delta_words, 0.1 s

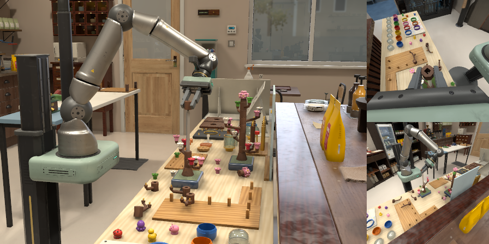R 18 232 1484, -35 64 -68, -89 0 45, 27. Camera 526, 0 19 98, 100 0 0

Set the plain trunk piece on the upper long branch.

R down 15 tipaway 0 close 5
